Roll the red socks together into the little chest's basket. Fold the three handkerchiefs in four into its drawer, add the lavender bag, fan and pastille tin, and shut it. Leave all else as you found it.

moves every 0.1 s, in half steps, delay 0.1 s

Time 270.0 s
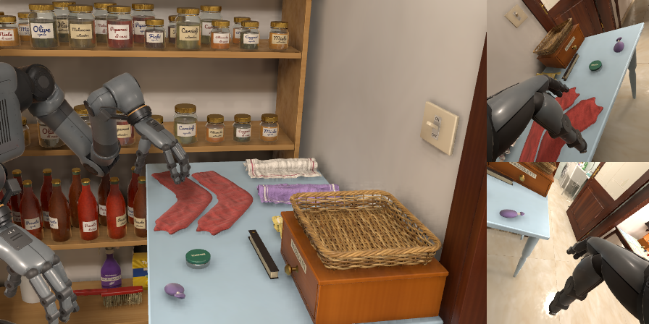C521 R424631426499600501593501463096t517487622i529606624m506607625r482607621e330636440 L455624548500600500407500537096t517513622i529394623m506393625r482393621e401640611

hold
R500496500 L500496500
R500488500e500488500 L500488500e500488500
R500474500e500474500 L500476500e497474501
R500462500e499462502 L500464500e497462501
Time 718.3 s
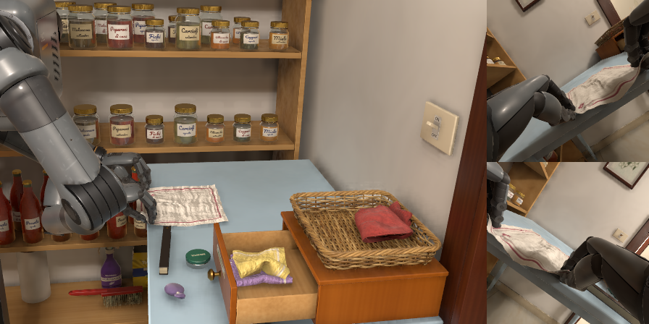C521 R447651543552582524579443523000t517536624i524552625m506550625r487549621e442596451 L437651589557582497418557491000t516462625i524449625m506450626r487452621e318581569

Rt500507499 Lt501487496i499508497m500505497
Rt500507498i500495498m500497498 Lt502485495i499509497m500506497
Rt501511496i499493497m500496497
Rt501514495i499491496m500495497
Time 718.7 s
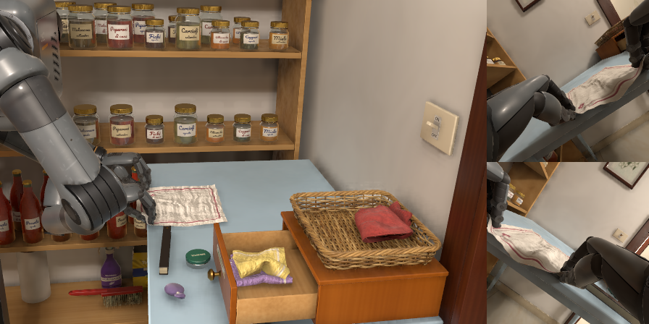C521 R447651543552582524579443523000t517537625i524551625m506549625r487548621e442596451 L437651588557582497418557491000t516462625i524450625m506450626r487453621e318581569

hold
hold
R502492501498500505500 L502490501500498504500
R504484502497500512500 L506480501501496512500
R508476501495500515500 L511474500503492519500
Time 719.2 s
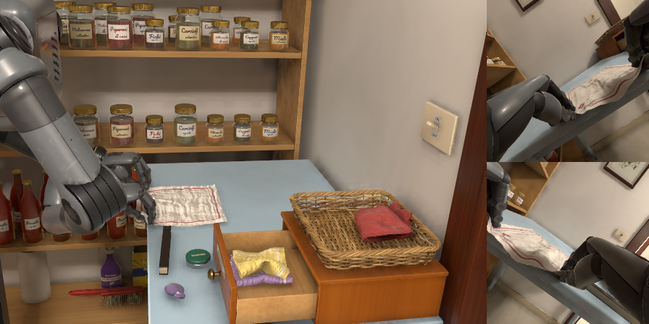C521 R447650543551583524579444523000t517537624i524551625m506548625r487548621e443596451 L437651589556582497418556491000t516462625i524450625m506450626r487453621e318581569

R514470502494500519500 L513470501504490521500
R517468501495500522500 L514466502503490523500
R519468502494502524500 L517466501502490525500
R522468505493502525500e522478490 L523466503499494526500
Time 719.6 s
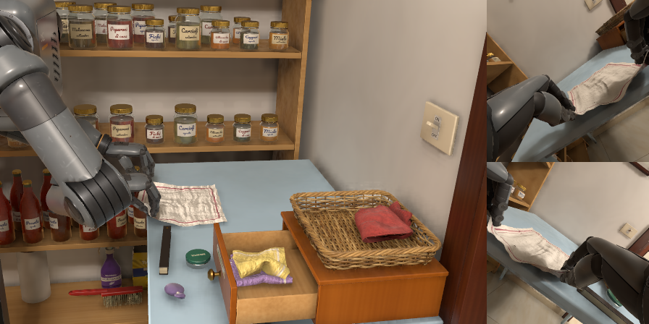C521 R449644543539590521586457525000t517538624i524552625m506548625r487548621e446592447 L439645589543590502411543486000t516462625i524450625m506450626r487453621e317580568

R525468507493500525500 L525468507494500528500
R532468508490500526500 L530470507493504530500
R536470507490500528500 L534474507493504530500
R539476506491500531500 L537480506493504530500e568544594
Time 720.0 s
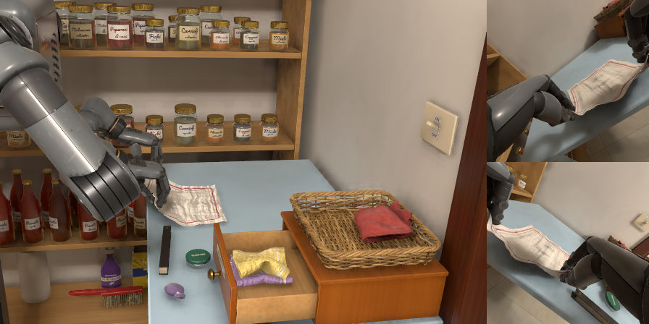C521 R454638544521597515593476527000t517538624i524552625m506548625r487548621e450588445 L444638590524597501404524484000t516462625i524450625m506450626r487453621e322585581

R541484505493500530500 L539484506492504532500e580544586
R542488508491502531500 L542488508492504533500e594544575
R544490509491502531500 L544492509492504533500
R546492510491500529500 L543496511492504532500
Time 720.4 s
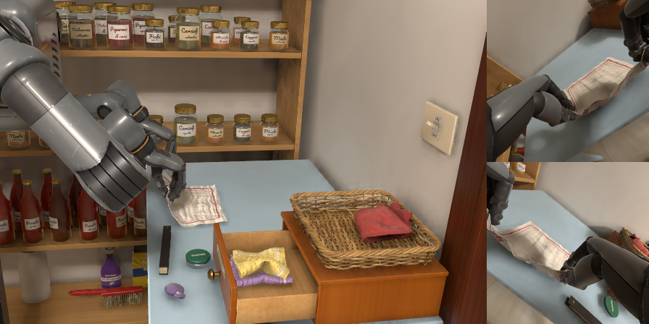C521 R462634545498600508596499528000t517538624i524552625m506549625r487548621e454583444 L452634591501600495401501486000t516462625i524450625m506450626r487453621e338595599

R545496507491500529500 L542496510493504530500
R542500508491500529500 L541500507493502530500t502485495
R541506505492502527500e522480521 L541506507494502528500
R541512507493502525500 L541512507495502526500
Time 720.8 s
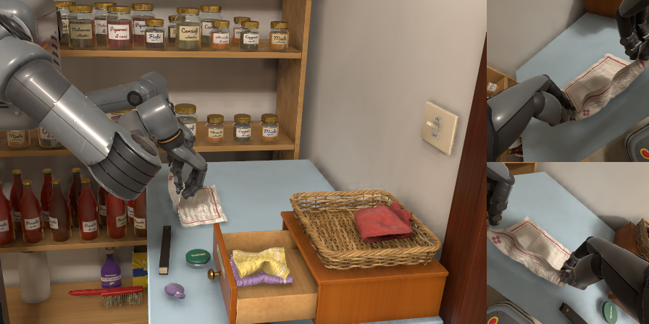C521 R470634547476597502594522528000t517538624i524552625m506549625r487548621e458579447 L461634593478597490403477489000t516462625i524450625m506450626r487453621e360601608

R538514508493500525500 L539516506496502524500
R535518505494500524500 L534518507497500523500
R533518504496500520500 L532520506497500523500
R531522505496500520500 L531522505499500522500
